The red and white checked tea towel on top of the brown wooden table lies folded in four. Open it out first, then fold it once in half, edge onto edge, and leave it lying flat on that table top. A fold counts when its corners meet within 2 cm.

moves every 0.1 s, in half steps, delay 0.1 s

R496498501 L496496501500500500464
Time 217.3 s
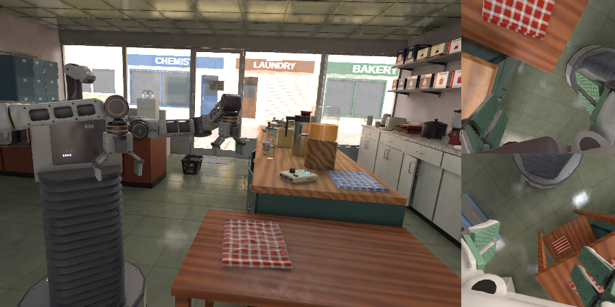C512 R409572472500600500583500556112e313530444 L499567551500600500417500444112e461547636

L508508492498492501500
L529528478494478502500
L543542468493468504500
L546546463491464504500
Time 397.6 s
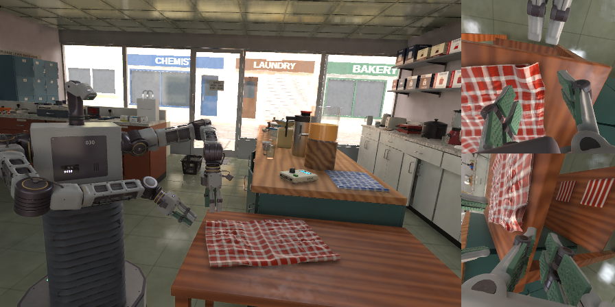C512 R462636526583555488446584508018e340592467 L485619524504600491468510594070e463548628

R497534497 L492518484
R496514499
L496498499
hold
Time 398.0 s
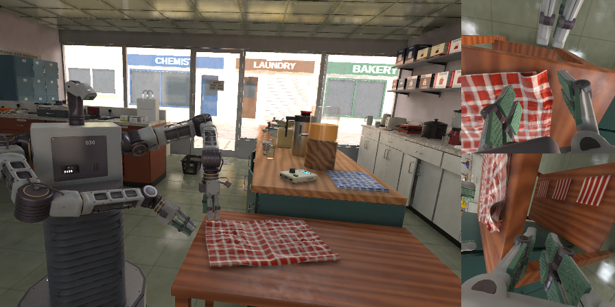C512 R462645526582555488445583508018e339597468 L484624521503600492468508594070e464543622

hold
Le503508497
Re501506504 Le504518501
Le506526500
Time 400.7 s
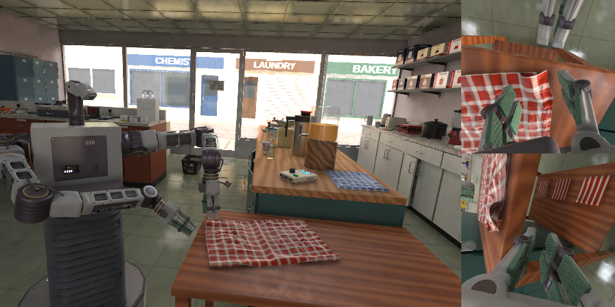C512 R462645526582555488445583508018e339597468 L484624521503600492468508594070e466558625

Le500478492
hold
Le500482492
hold
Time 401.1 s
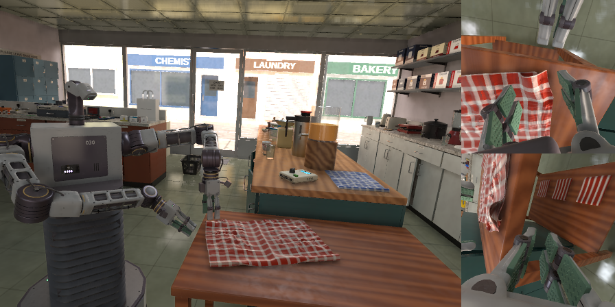C512 R462645526582555488445583508018e339597468 L484624521503600492468509594070e466555624

Le498476494
hold
Le498474492
Le497472490
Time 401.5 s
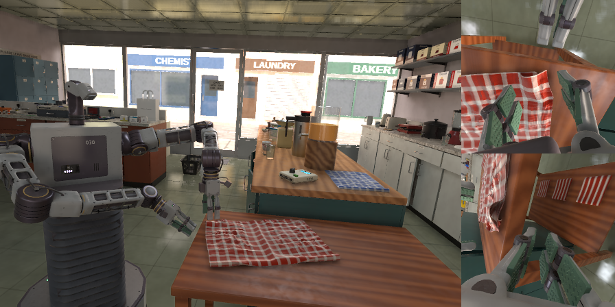C512 R462645526582555488445583508018e339597468 L484623521503600492468509594070e465551624

Le497470488
Le497472488
Le496468491
Le495466487
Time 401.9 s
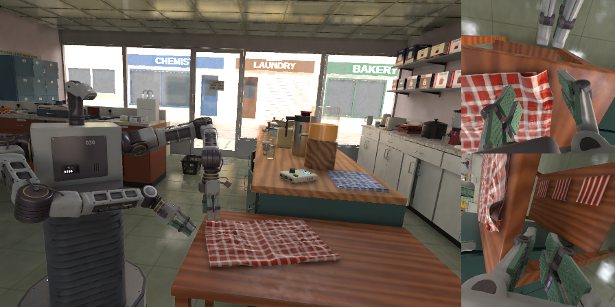C512 R462645526582555488445583508018e339597468 L484624521503600492468508594070e464546623

Le494464485
Le494464483
Le493462481
Le491462482
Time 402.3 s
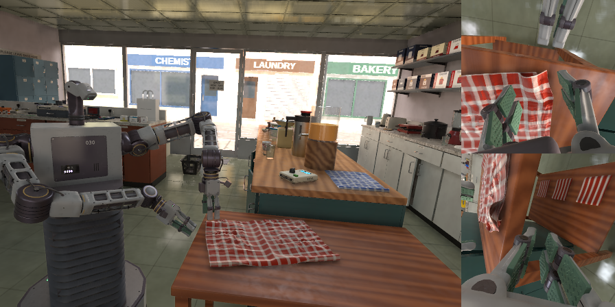C512 R462645526582555488445583508018e339597468 L484624521503600492467508594070e463539621

Le491462480
Le491462480
Le490462478
Le488462476
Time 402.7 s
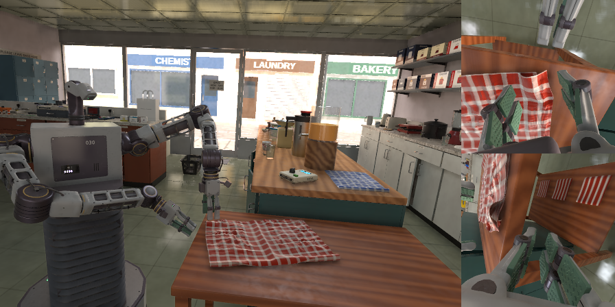C512 R462645526582555488445583508018e339597468 L484624521503600492467508594070e460530618

L498496501500502500480e486464477
L501492502488500495500e488484509
L504486501474500488500e488506549
L505482503467500486500e482506558
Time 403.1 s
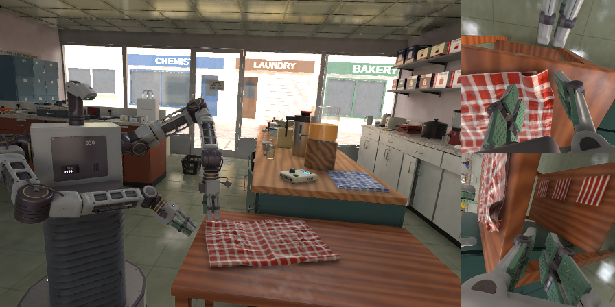C512 R462645526582555488445583508018e339597468 L484624521504599489468512594052e457523616

L504484501467500486500e479502555
L506482498467500486500e478502551
L504482499465500486500
L507484502465498484500
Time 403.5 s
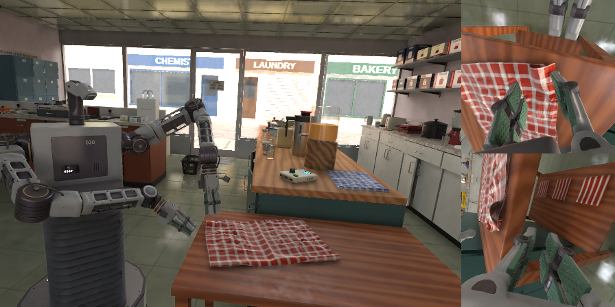C512 R462645526582555488445583508018e339597468 L486621521514593465470538588050e452524629

L507484502465498484500e475500540
L504482501469500485500e479498530
L504484501472500487500e485498521
L504486501474500488500e491516529
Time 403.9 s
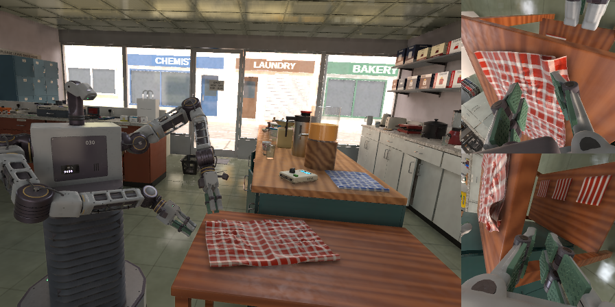C512 R462645526582555488445583508018e339597468 L488618521524579443475561575050e446523638

L504488499477500490500e500548541
L505486495477500490500
L505486486479500489500
L504492468494502493500
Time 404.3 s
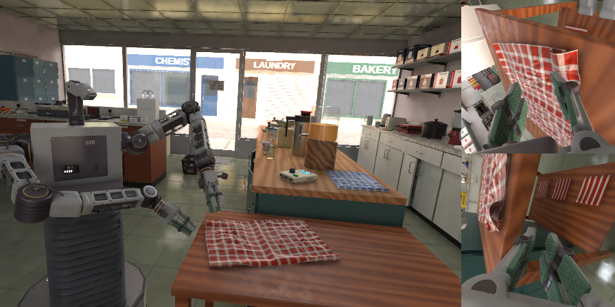C512 R462645526582555488445583508018e339597468 L489615520530565430480576562050e445530646

L505500449510502499500e548560471
L505506439519502503500e559582464
L502504446518502504500
L502500462514502505500
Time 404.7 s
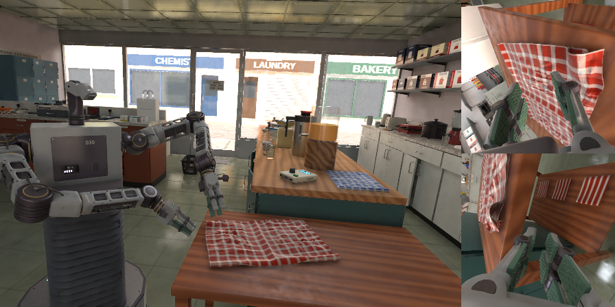C512 R462645526582555488445583508018e339597468 L491616511530567432482574565050e453544643

L502498468511502503500
L503498470511502501500
L502502468513500503500
L502502468513500503500e522616449
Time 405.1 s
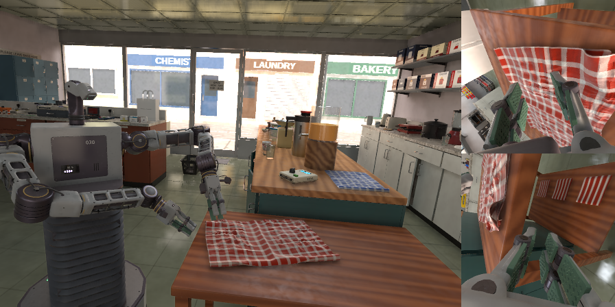C512 R462645526582555488445583508018e339597468 L492616503526574438482567572050e460562637

L501502465513502503500e519598437
L501500458515502502500e517588423
L500502454518502504500
L502502452518502504500
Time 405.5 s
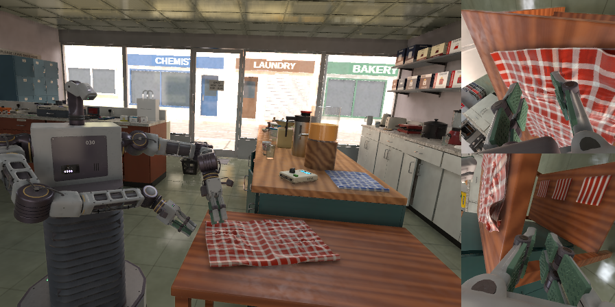C512 R462645526582555488445583508018e339597468 L493617495523581446481559579050e464584625

L503502450518502506500
L505502441522502505500
L506504434524502504500
L503504431526502506500
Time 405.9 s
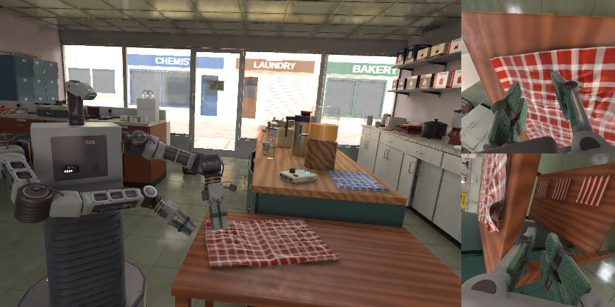C512 R462645526582555488445583508018e339597468 L494619484519589458480546587050e466595603

L505504433526502506500
L505502433526504506500
L504502437524504504500
L504502443522502505500e480464402
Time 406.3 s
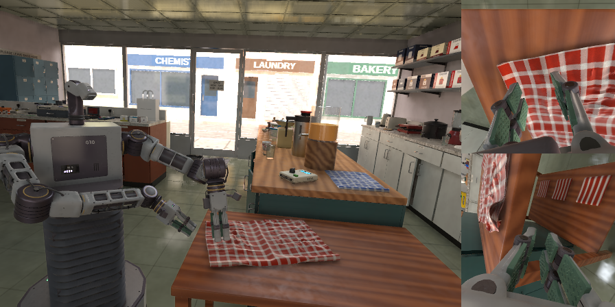C512 R462645526582555488445583508018e339597468 L496621469513596476481526595050e465595576

L505502449519502503500
L508500452518502504500
L505502457515502502500
L505502464515500502500
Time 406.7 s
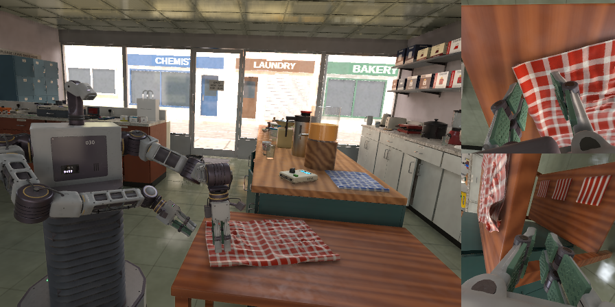C512 R462645526582555488445583508018e339597468 L497622457508599491483510598050e460587555

L503500470511500501500
L500498484
L499498498501500498500
hold
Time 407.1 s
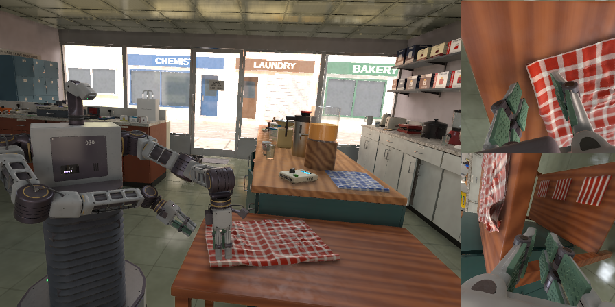C512 R462645526582555488445583508018e339597468 L498622450507600499483502599050e453581542

hold
L496516493499498504500
L496536486500496506500
L497540490502498506500
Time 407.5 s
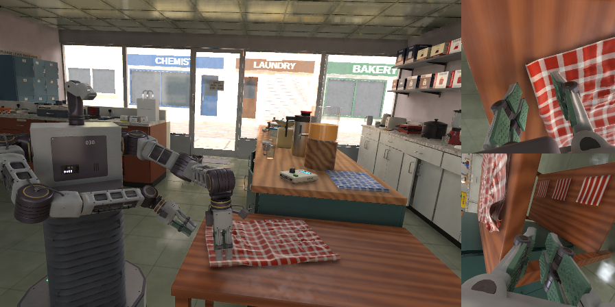C512 R462645526582555488445583508018e339597468 L498624450506600500483501598050e453580541

L497530497
L496514501
hold
hold
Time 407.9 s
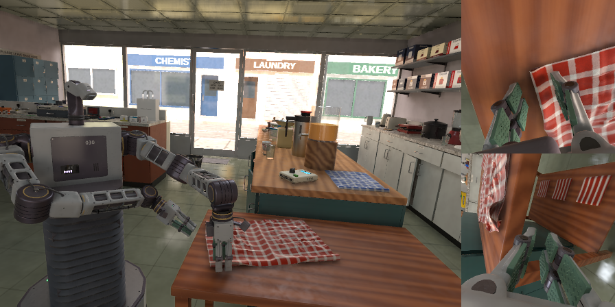C512 R462645526582555488445583508018e339597468 L498631448503600501482500598050e450581537

L497496503
L497498503500500500460
L497498503500498500460
L497498503500498500460
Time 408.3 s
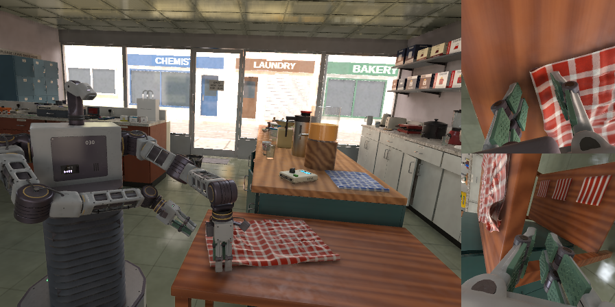C512 R462645526582555488445583508018e339597468 L498631448503600501482500598049e450581537

L497498503499500498464
hold
L497496503500500500500
hold
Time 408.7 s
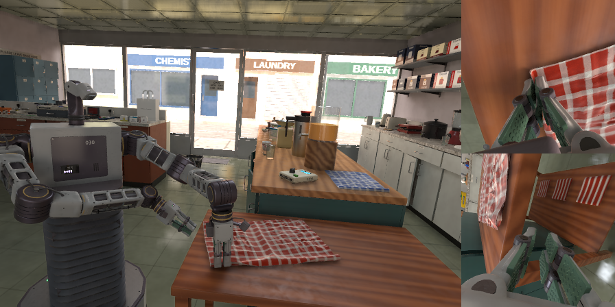C512 R462645526582555488445583508018e339597468 L498632448504600500481500598002e450582538

hold
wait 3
L495496505
hold
hold
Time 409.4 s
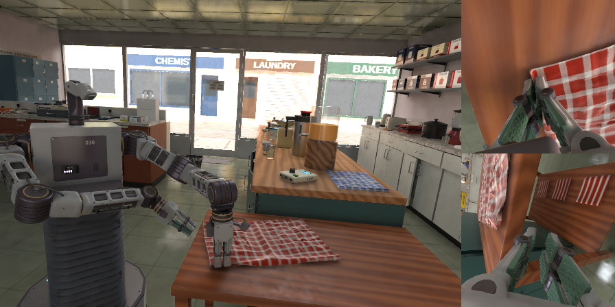C512 R462645526582555488445583508018e339597468 L498632448504600501481500598002e450582538

hold
L498494499500500500528
L498490494
L498490486
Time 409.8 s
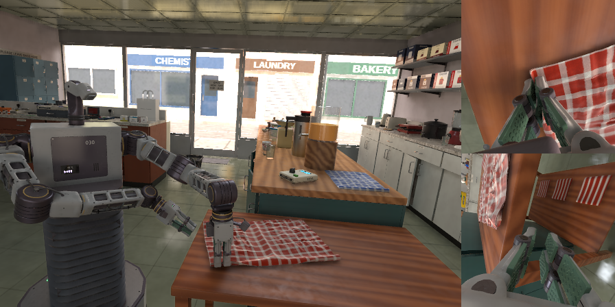C512 R462645526582555488445583508018e339597468 L498632448503600500481500598002e450582538

L499492482
L500494484
L498492486
L498486492
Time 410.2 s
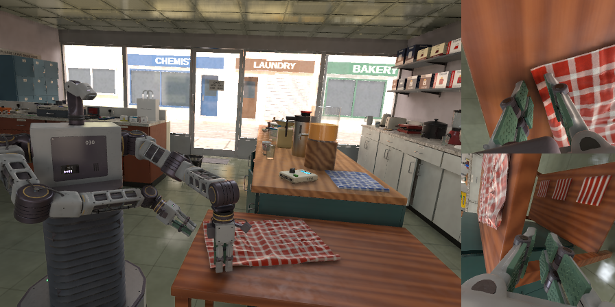C512 R462645526582555488445583508018e339597468 L499631444503600501481500598030e444576531

L495480497e450452457
L501480502497500497500e489486490
L503484505497498495500e533528531
L508490514497498495500
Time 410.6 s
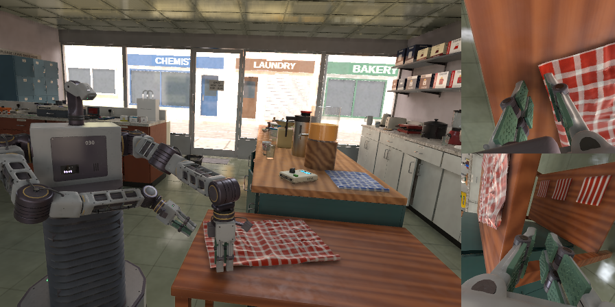C512 R462645526582555488445583508018e339597468 L499628442504600500481501598030e436568523

L504490515495498495500
L504486514495498495500
L503484510495500495500
L504484507495500495500
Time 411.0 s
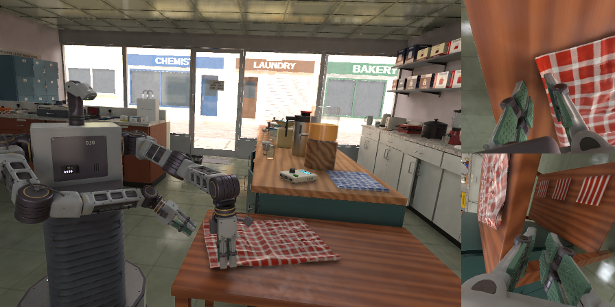C512 R462645526582555488445583508018e339597468 L502626444508600496480505598030e447576533

L506486507495498495500
L508486508495498495500
L518482512492498492500
L540476520486498485500
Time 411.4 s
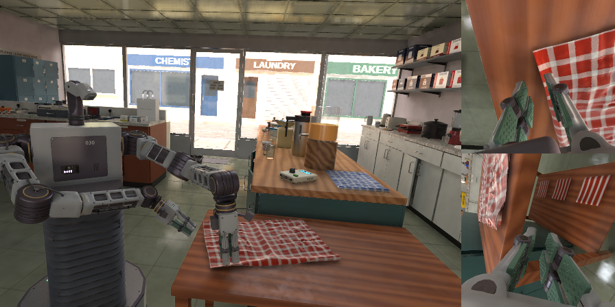C512 R462645526582555488445583508018e339597468 L504624445512599493480510597030e451579538

L561478527483496482500
L572484531481496482500
L574492530483496484500
L574494530483498484500
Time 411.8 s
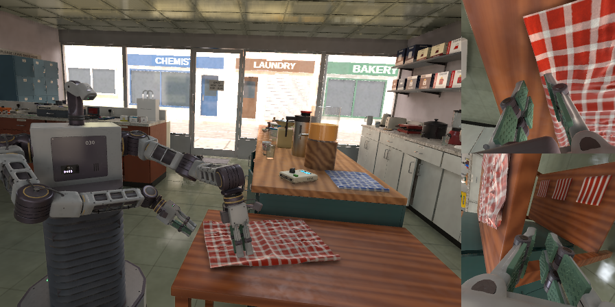C512 R462645526582555488445583508018e339597468 L516620450523596482479523595030e458582549

L574494528483498484500
L572494531483496484500
L574492530483496484500
L574494530485496483500
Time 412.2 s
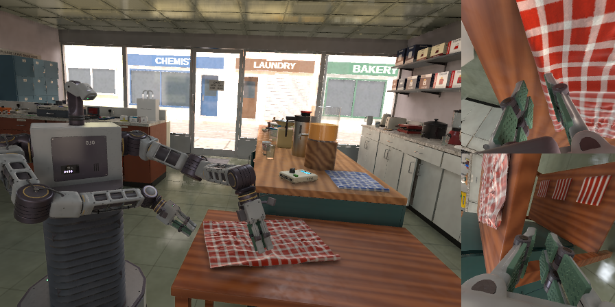C512 R462645526582555488445583508018e339597468 L532620456535589471480537591030e462585558

L572492531485498483500
L572494531483498484500
L568494530483496484500
L560494526486496485500
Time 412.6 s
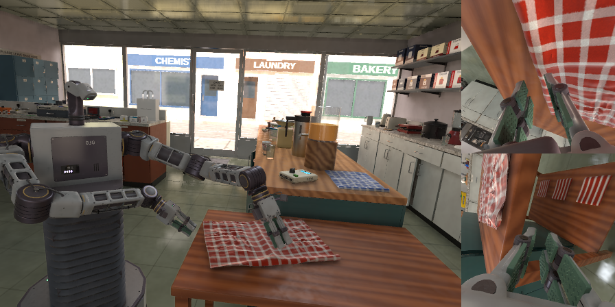C512 R462645526582555488445583508018e339597468 L549619462545581462483549586030e465586565

L542494518491498488500
L517494510
L501494502
hold
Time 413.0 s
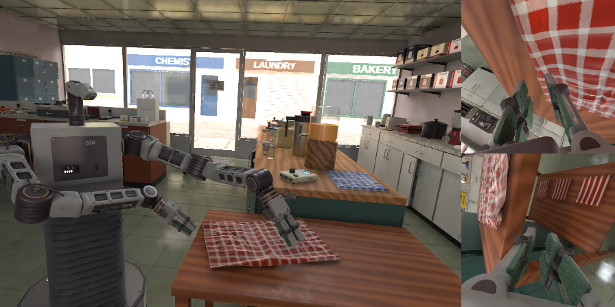C512 R462645526582555488445583508018e339597468 L559619466552574458486556582030e465587568

hold
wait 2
L496496499
hold
L496494499
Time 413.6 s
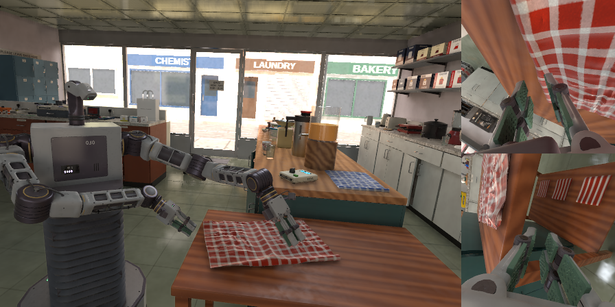C512 R462645526582555488445583508018e339597468 L559619465552574458486556582030e465587568

hold
hold
L502498501506510492479
L506500500515518486500
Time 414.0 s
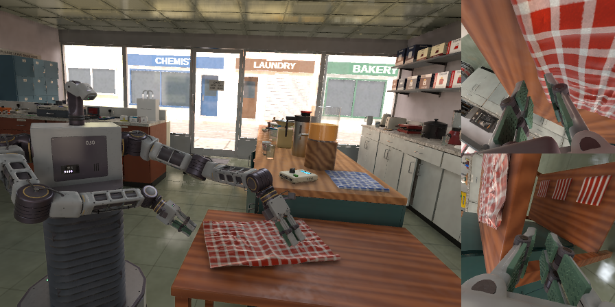C512 R462645526582555488445583508018e339597468 L559619465552574458487556582030e465587568

L508502500518522483500
L508502500518522481500
L509502502518522481500
L507500502518522481500
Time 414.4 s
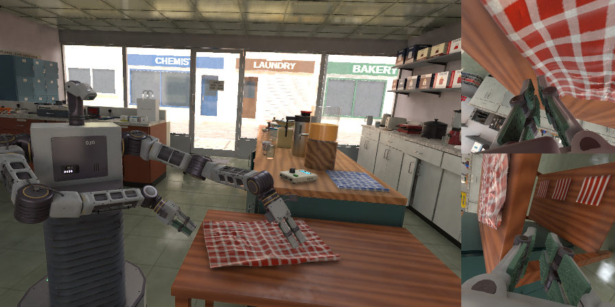C512 R462645526582555488445583508018e339597468 L561620465555572459507545589009e465586566

L506500500516520481500
L508500500516520483500
L508502500518522483500
L508500500518522481500
